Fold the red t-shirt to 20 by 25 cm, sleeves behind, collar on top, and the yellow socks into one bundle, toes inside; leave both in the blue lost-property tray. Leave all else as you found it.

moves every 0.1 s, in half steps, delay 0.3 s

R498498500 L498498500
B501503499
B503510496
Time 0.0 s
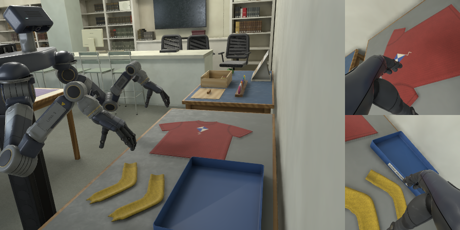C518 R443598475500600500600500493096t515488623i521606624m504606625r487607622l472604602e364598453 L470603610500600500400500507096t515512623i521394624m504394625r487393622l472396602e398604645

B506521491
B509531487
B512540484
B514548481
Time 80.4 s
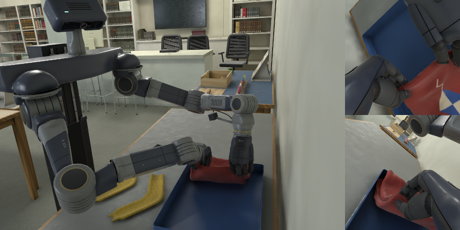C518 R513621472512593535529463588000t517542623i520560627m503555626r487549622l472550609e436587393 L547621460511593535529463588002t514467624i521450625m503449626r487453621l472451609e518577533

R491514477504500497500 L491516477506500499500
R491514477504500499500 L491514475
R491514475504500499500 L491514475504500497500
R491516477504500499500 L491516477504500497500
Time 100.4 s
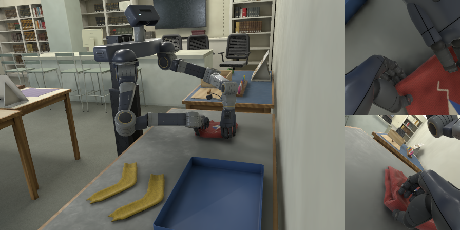C518 R526636595514589543529455584035t514522624i521572625m504571625r488567621l472570610e440598535 L560636584515589543528455585033t515478624i521430624m504429625r487430622l472430609e551575659

Rt500508499i500498499m500499500
Rt500509499m500498500
R498498500t500505499l500498500
Rt500501500r500498500l500498500
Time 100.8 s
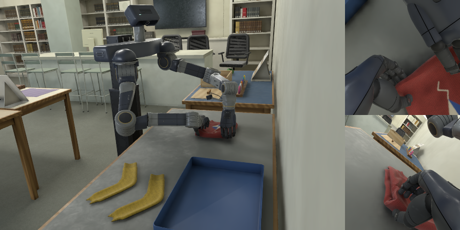C518 R526636595515589543529455584033t515523624i521571626m504571625r488570621l472572610e440598535 L560636584515589543528455585032t515477624i521430625m504429626r487429622l472427609e551575659

Rt500499500
Rt500498501 L498500500
hold
Rt500498500l500499500
Rt500499500i500500501r500499500 L498498502
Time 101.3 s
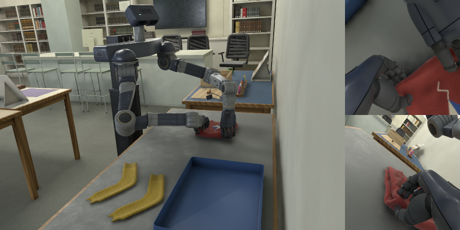C518 R526636595515589543529455584024t515530623i521569625m504569625r487566621l472568610e440598535 L560636583515589543528455585032t515477624i521430625m504430626r487429622l472427609e551575659

Rt500499500
hold
R498498500 L498498500
R496494491 L496494493
R492488483l500499500 L492488483
R492480479498500500500 L492478481
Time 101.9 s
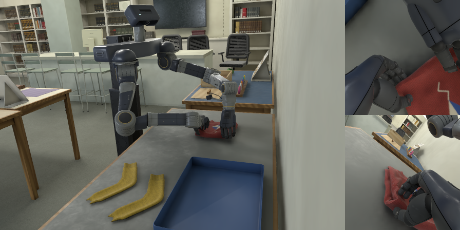C518 R526636595515589543529455584027t515528624i521569626m504569625r487564621l472567610e440598535 L560636583515589543528455585032t515477624i521430625m504430626r487429622l472427609e551575659

R493470485494500501500t500496501i500501500m500501501r500507500l500506500e498474482 L493468485496500501500
R498452500487500505500e512454471 L498450500487500505500
R501438516479500506500t500496500m500501500e528440466 L505438515477500509500
R504438528475500509500e541432469 L512438526473500510500e528498564
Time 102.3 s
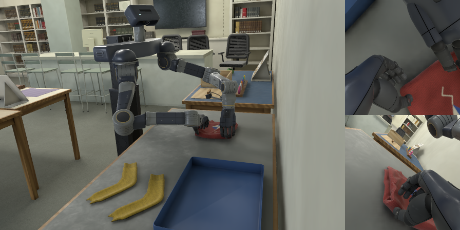C518 R525633591514590542529455585027t515527624i521569626m504569625r487564621l472566610e438597534 L559633579515589543528455585032t515477624i521430625m504430626r487429622l472427609e550573655

R505450534475500509500e548434476 L512450530475500509500e521502563
R507470533483500506500e544452487 L511470532483500506500
R505488534488500502500 L509490533489500504500
R505498536490500502500 L512498536491500504500
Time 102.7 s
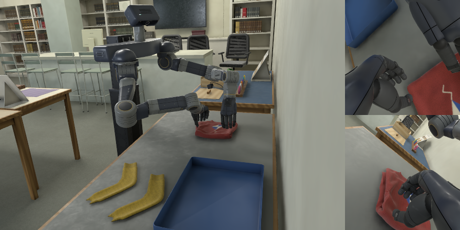C518 R525621593509596528531471591032t515523624i521570626m504570625r487571621l472572610e443585527 L560621582509596527530471591032t515477624i521430625m504430626r487429622l472427609e554572665

R506500540490500502500 L515500542491500504500
R507500545493500504500 L516500548491500504500
R508500549493500504500e551478510 L517500552493500504500
R511500553490500502500e558472513 L520500555492500502500
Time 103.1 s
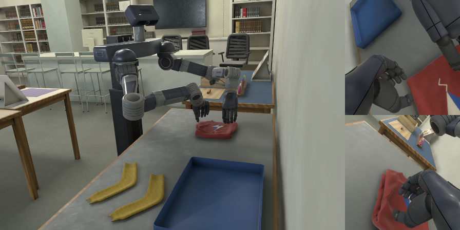C518 R527619600506598518532481593032t515523624i521570626m504570625r487571621l472572610e452577525 L563619589506598518531481593032t515477624i521430625m504430626r487429622l472427609e556575676

R511500555490500502500e561476518 L520500559492500502500
R512500559492500502500e562480524 L521500563493500504500
R513500563492500502500e565478529 L522500567493500504500
R514500567492500502500e569478537 L525502572491500504500
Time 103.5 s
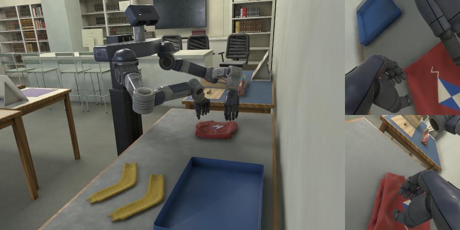C518 R529619611504599511532488594033t515523624i521570626m504570625r487571621l472572610e463572527 L567619600504599511531488594032t515477624i521430625m504430626r487429622l472427609e556580688

R514502569492500502500e568476541 L526502574493500504500
R513502565492500502500e562482544 L523502571493500504500
R512500557494500501500e554488546 L519502563494500501500
R509500545496500501500 L516502550496500501500
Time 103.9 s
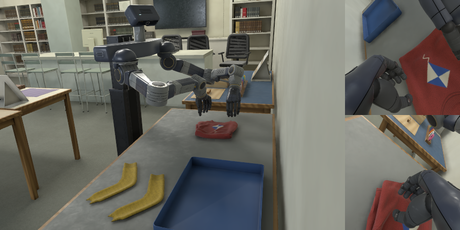C518 R532619625502600505532495595033t515523624i521570626m504570625r487571621l472572610e477566534 L573619615502600505531495595032t515477624i521430625m504430626r487429622l472427609e552584702

R505500532496500501500 L511500532
R501500514 L503500516
R498500502 L499498504500500500500
hold
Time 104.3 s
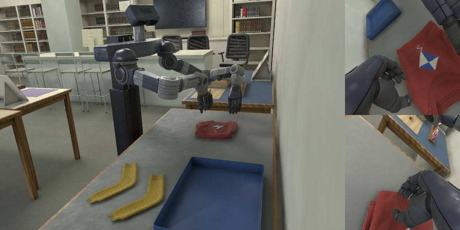C518 R535620636500600500532500595033t515523624i521570626m504570625r487571621l472572610e489563543 L577620627500600500531500595032t515477624i521430625m504430626r487429622l472427609e548587712

hold
hold
hold
L498500498
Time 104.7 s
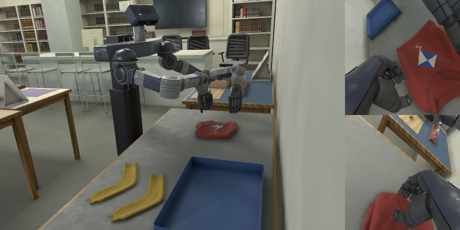C518 R535620637500600500532500595033t515523624i521570626m504570625r487571621l472572610e491563545 L577620628500600500532500595032t515477624i521430625m504430626r487429622l472427609e547588713

R495500497
hold
L496498499
R498498500
hold
R498502502 L498502500
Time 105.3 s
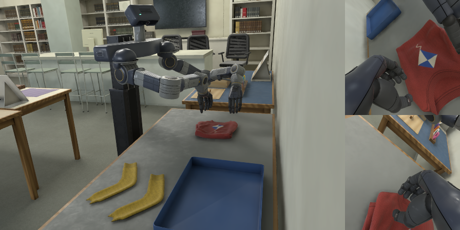C518 R535620637500600500532500595033t515523624i521570626m504570625r487571621l472572610e490563544 L577620628500600500532500595032t515477624i521430625m504430626r487429622l472427609e547588713

R499508504 L500508502
R499518506 L501518504
R500528510 L504528507e496506503
R503536514 L504536509
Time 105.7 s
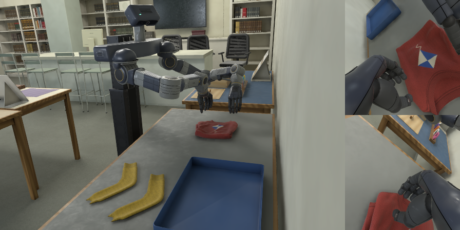C518 R535620637500600500532500595033t515523624i521570626m504570625r487571621l472572610e491563545 L577620628500600500532500595032t515477624i521430625m504430626r487429622l472427609e547588713

R504540518e509518514 L506540509
R503542516e510518516 L504540509
R503538514e507520515 L504536509
R500530512e504518511 L504530507
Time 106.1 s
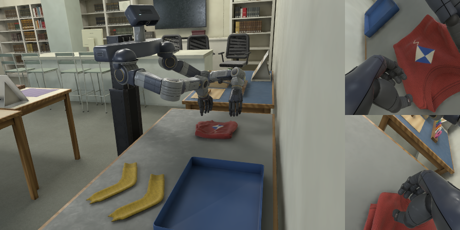C518 R536625639500600500532500595033t515523624i521570626m504570625r487571621l472572610e492566547 L578625629500600500532500595032t515477624i521430625m504430626r487429622l472427609e546590714

R500520508e504514511 L501522506
R499512504e501508504 L499512504
R498504502
R498500500
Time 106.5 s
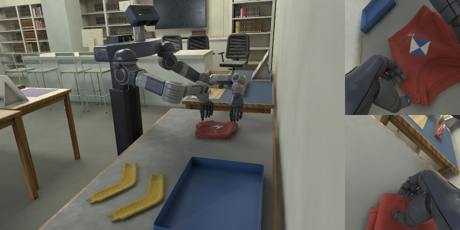C518 R537635642500600500532500595033t515523624i521570626m504570625r487571621l472572610e494570550 L580635631500600500532500595032t515477624i521430625m504430626r487429622l472427609e544593714

L498498498
hold
R498500498 L498500498
R498504498 L498504498
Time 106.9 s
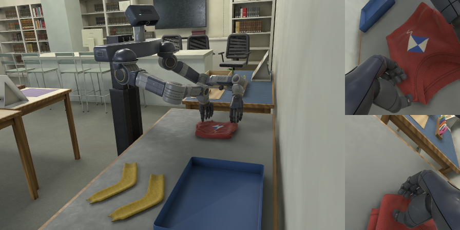C518 R537636643500600500532500595033t515523624i521570626m504570625r487571621l472572610e494571551 L580636632500600500532500595032t515477624i521430625m504430626r487429622l472427609e543594714

R498508500 L498508500
R496510501 L498508500
R496508501 L498508500
R498508498 L498508498
R498508498 L498508498
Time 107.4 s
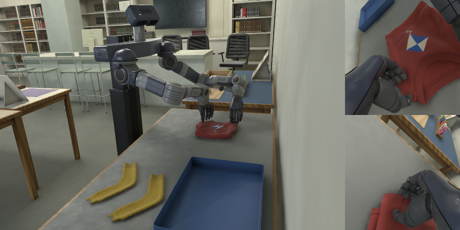C518 R537638643500600500532500595033t515523624i521570626m504570625r487571621l472572610e494572551 L580638632500600500532500595032t515477624i521430625m504430626r487429622l472427609e543594714

R498508498 L498508498
R498508498 L498510500
R498510500 L496510501
R498498500 L498498500
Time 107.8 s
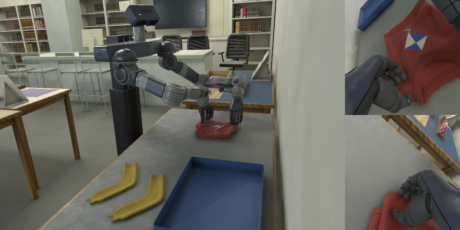C518 R537640643500600500532500595032t515523624i521570626m504570625r487571621l472572610e494573552 L580640632500600500531500595032t515477624i521430625m504430626r487429622l472427609e542595714

hold
Rt501501501
Li501499500
hold
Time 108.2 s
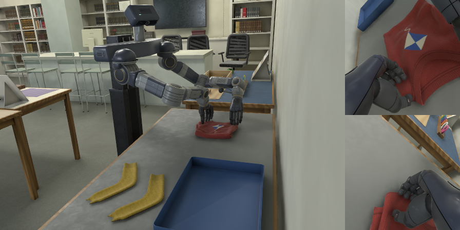C518 R537640643500600500532500595033t515523624i521570626m504570625r487571621l472572610e494573552 L580640632500600500531500595032t515477624i521430625m504430625r487429622l472427609e542596714

hold
Li500499501
R498502498
R498504498t500500499 L496502501
R498504500
R498504500 L498504500
R498504500
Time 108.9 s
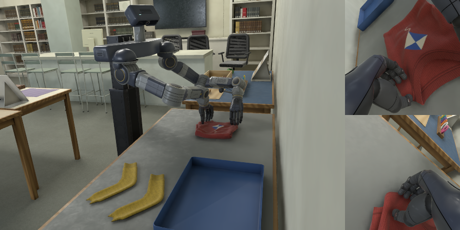C518 R537640643500600500532500595032t515523625i521570626m504570625r487571621l472572610e494573552 L580640632500600500531500595032t515477624i521430626m504430625r487429622l472427609e542596714

R498504500
Rt500501500
R498504498
Li500499500
hold
Rt500502501i500497500m500498500r500498500l500497500 Lt500498500i500503500m500503500r500503500l500503500
R498504500t500504500i500494500m500495500r500496500l500495500 Lt500496500i500505500m500505500r500506500l500505500
Lt500496500i500506500m500505500l500505500
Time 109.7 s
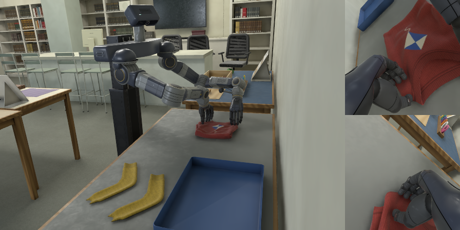C518 R537641643500600500532500595032t515523624i521570626m504570625r487571621l472572610e494574552 L580640632500600500531500595032t515477624i521430626m504430625r487429622l472427609e542596714

Rt500505500i500494500m500495500r500496500l500494500 L498504500t500496500i500506500m500505500r500506500l500505500
Ri500494500m500495500r500496500l500494500 Lt500496500i500506500m500505500r500506500l500505500
Rt500505500i500494500m500495500r500496500l501494500 Lt500496500i500507500m500505500r500506500l500505500
Rt500506500i500494500m500495500r500496500l501494500 Lt500496500i500507499m500506499r500506500l500505500
Rt500506500i500494500m500495500r500496500l500494500 Lt500496500i500508499m500506500r500506500l500504500
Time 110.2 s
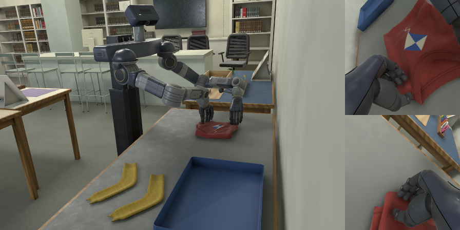C518 R537641643500600499532501595025t515525624i521564626m504565625r487567621l472567610e494574552 L580640632500600500531500595023t515473624i521434626m504435625r487435622l472433609e542596713

Rt500507500i500494500m500495500r500496500l500494499 Lt500496500i500507499m500505500r500506500l500505500
Rt500507500i500493500m500495500r500496500l500494499 Lt500495500i500506500m500505500r500506500l500505500
Rt500508499i500493499m500495500r500496500l500494500 Lt500495500i500506500m500505500r500506499l500505500
Rt500509499i500493498m500495500r500496500 Lt500494500i500506500m500505500r500506499l501505500
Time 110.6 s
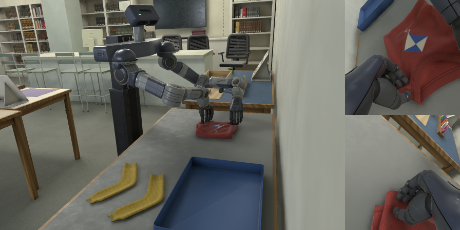C518 R537640643500600499532501595015t515528625i521557626m504559625r487562621l473559610e494574552 L580640632500600500531500595012t515469624i521441626m504442625r487443622l472439609e542596713

Rt500509499m500495500r500496500l500495500 L498504502t500494500i500508499m500505500l501505500
Rm500494499r500496500 L498506502t500493500i500508498m500506500l500505500
R496504501i500501500m500499499r500493500 Lt500491499m500505499l500505500
Rt502518493i499493497m500496497r500492500 Lt501486496i499509497m501505498
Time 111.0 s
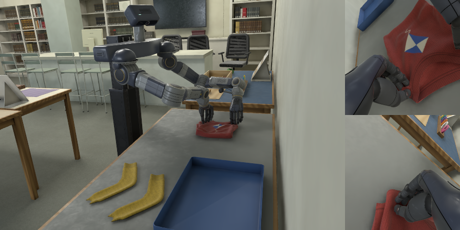C518 R537640643500600499532500595004t515533625i521550626m504554626r487558621l472553609e494574552 L580640632500600500531500595005t515466625i521445626m504447626r487450622l472444609e542596713

Rt504530486i498486493m501494496 Lt503472489i498516494m501508496
Rt505533483i498483492m501492496 Lt505461481i497522490m501511494
L498502500t504461480m501512493
R498504500t506528485 Lm502511494
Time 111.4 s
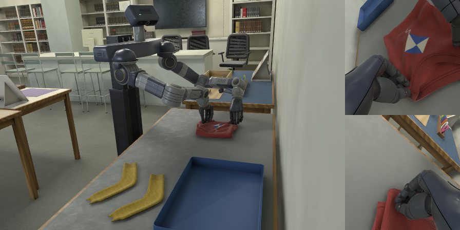C518 R537640643500600500532500595000t514540624i521548624m504549624r487550622l472549609e494574552 L580641632500600500531500595000t515464626i522449626m504451627r487453621l472451609e542596713

Ri498482491 L498502500i496521490
hold
Ri498482491
L498504498
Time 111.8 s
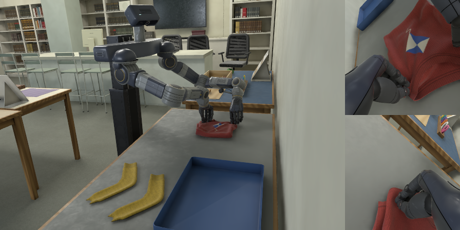C518 R537641643500600500532500595000t513545623i521548625m505549625r487547621l472549609e494574552 L580641632500600500531500595000t514462625i521450626m503452626r487453621l472451609e542596713

hold
hold
L498502500
hold
hold
hold
hold
L498504500
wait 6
R500496502498500500500 L498496502496500503500
R501490506494500501500 L501488504493502504500
R502486508492500502500 L501484506490500502500
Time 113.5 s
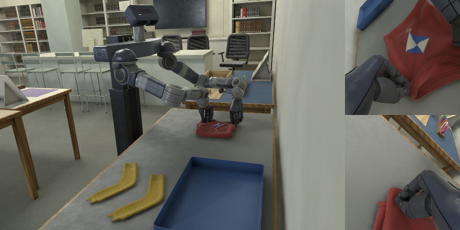C518 R537641643500600500532500595000t513545623i521548625m505549625r487547621l472549609e494574552 L580641632500600500531500595000t514461625i522450626m502452626r487453621l472451609e542596713

R502482508492500502500 L499482506490500502500
R501480504493500504500 L499482504491500504500
R499482504493500504500 L499484504493500504500
R501482504492500502500 L499484504492500502500
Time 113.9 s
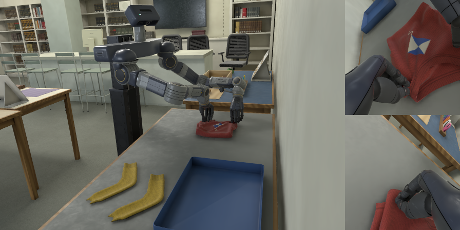C518 R538639644499600496532505595000t513545623i521548625m505549625r487547621l472549609e496572554 L581639633498600495532506595000t514461625i522450626m502452626r487453621l472451609e541597714

R501484506492500502500 L501484504492500502500
R501490504i498485492r500504500l500504500 L498488502
R498496500 L498494500498500500500
L498498498
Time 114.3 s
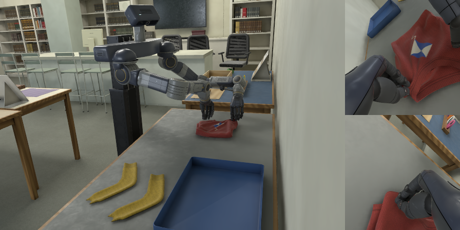C518 R538635645497599490532511594000t513545623i521548625m505549625r487547621l472548609e499568557 L581635634496599488532512594000t514461625i522450626m502452626r487453621l472451609e540597715

Rt505520490i498488494m500494496
Rt503511495i499493497m499497498
Rt501502498i499498499m499499499
Rt501500499i499500500m499501501r500502501l500502500 Lt505467484i497518491m503507495r500498501l499498501
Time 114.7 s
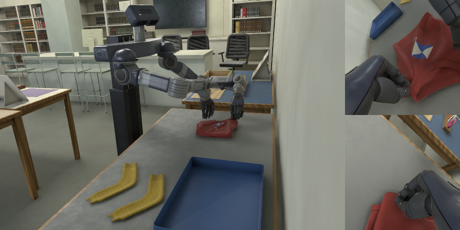C518 R539634645496599488532512594000t513546622i522548625m505550625r487551621l472552609e500567558 L581634634496599487531514594000t514461625i522450626m502452626r487453621l472451609e540598716

R498500500t500490501i500509502m499509502r500509501l499509501 L498500500t503486493i499502498m502496498r499489502l498490501
R498502500t500480502i500520502m499518502r500517501l500517501 Lt501510499i499485500m501481500r500479501l499479501
R498502502t500478501i501520501m500520500r500520500l500518500 L498500500t500519500i499481500m500478500r499479500l500477500
Rt501484500i500516499m500515499r500513499 L496500503t500522501i499482500m500480500r501485499l501487499
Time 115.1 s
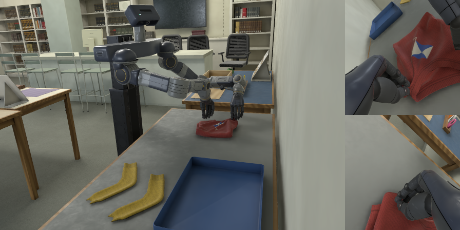C518 R539634645496599488532512594000t513543622i522550625m504551625r487552622l472553609e500567558 L581634634496599487531514594000t514461625i522449626m503451626r487452622l472450610e540598716

R498500502t501493500i499508499m501508499r500507499l501507499 Lt500514500i500488499m500490499l501493499
L498500500t500504500i500496500m500497500l501497499
R498500500i499501500m501500500 L498500500i500499500m500501500r500499500
R498500500 L498500500
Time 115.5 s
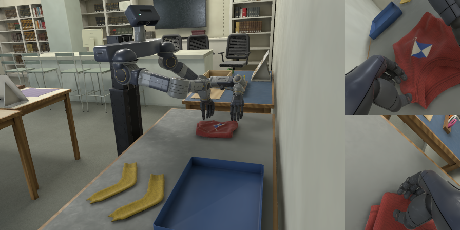C518 R539635646496599488532512594035t514521623i523571626m503572625r487571622l472572609e500567558 L581635634496599487531514594034t515478625i521430626m504428625r487429622l471428610e539598716

R498500502t501501501i499499500 L498500502t500499500
hold
hold
hold
hold
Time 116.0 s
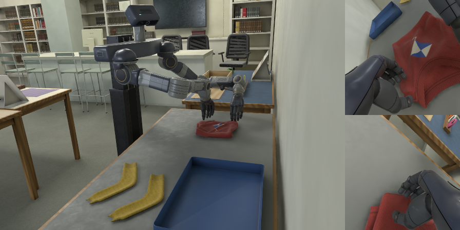C518 R539635646496599488532512594038t514520624i521573626m504573625r487573621l473574609e500567559 L581635635496599487532514594037t515479624i521427626m504428625r487428622l472426609e539598716

R496506501 L500504500
R497510505498500500500 L500508502498500500500
R499512506 L501510504
R499510506 L503512504
R499510506e506498511 L503512504
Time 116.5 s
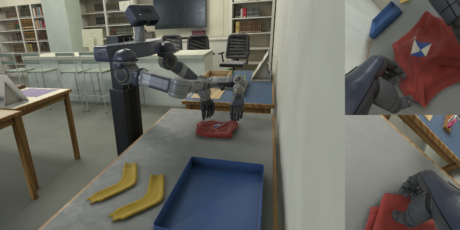C518 R539636646496599489532512594036t515521625i521572626m504572625r487573621l473575609e500567559 L581636635496599487532514594036t515479624i521427626m504428625r487428622l472426609e539598716

R499510504498500500500e506498511 L500510502498500500500
R498506502
L498500500
hold
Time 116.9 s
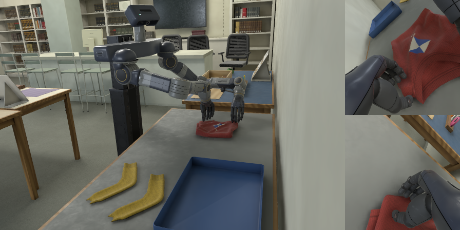C518 R539638648496599487532513594036t515521625i521572626m504572625r487573621l473575609e501568561 L582638636495599486531515594036t515479624i521427626m504428625r487428622l472426609e538599716

hold
L498500498
R498502500 L498502498
R498506500 L498506500
R498508498 L498506500
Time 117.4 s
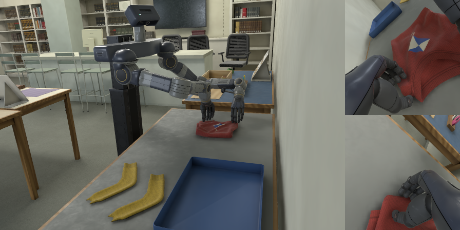C518 R539639648496599487532514594036t515521625i521572626m504572625r487573621l473575609e502568562 L583639636495599485531516594036t515479624i521427626m504428625r487428622l472426609e538599716

R498506498 L498506498
R498506498 L498506498
R498506498 L498506500
R498508498 L498508500
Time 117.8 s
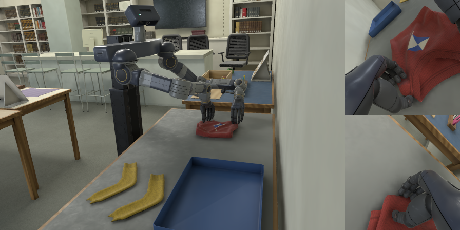C518 R539641648496599487531514594036t515521625i521572626m504572625r487573621l473575609e502569562 L583640636495599485531516594036t515479624i521427626m504428625r487428622l472426609e538600715

R498500498t500500499 L498498498
L498498498
Ri501501499 Li500501499
hold
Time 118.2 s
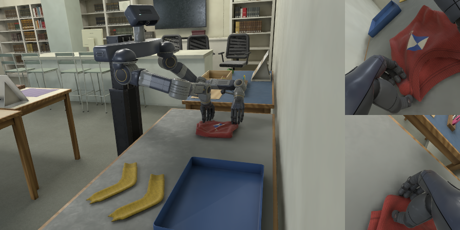C518 R539641649496599487532513594036t515521625i520571626m504572625r487573621l473575609e502569562 L583641636495599485531516594036t515478624i521427626m504428625r487428622l472426609e538600715

Rt500501500
hold
Ri500501500r500497500l500498500
Rt500505500i499499501m500498500r500495500l500495500 L498500498
R498502498t500508499i499497500 L498502498
R498504498m500497500r500497500 Li500500501
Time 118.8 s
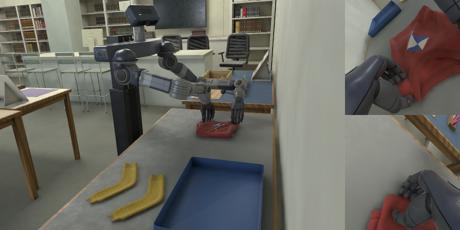C518 R539641648496599487532514594036t515521624i521572625m504572625r487573621l473574609e502569562 L583641636495599485531516594036t515479624i521428625m504428625r487428622l472426609e538600715

Rt500504500i500497500r500497500l500497500 L498504498
R498504498t500500501m500498500r500497500l500497500
R497506496r500497500
Rt500499500i500499500m500498500r500497500l500497500
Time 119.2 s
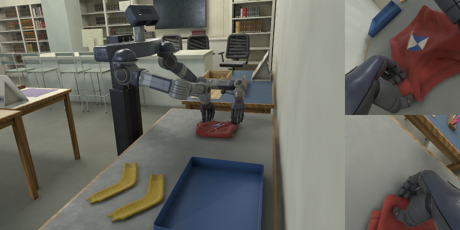C518 R539641648496599487532514594027t515528623i521570625m504569625r487568621l472570609e502570562 L583641636495599485531516594036t515479624i521428625m504428625r487428622l472426609e538600715

Ri500499500r500497500
Rl500498500
hold
Rt500501500i500498500m500499500 Lt500497500i500505499m500503500r500504500l500504500
Rt501511498i500493499m500497500 Lt500496500i500506499m500505500r500505500l500506500
Rt502522493i500487497m500494498 Li500506500r500505500
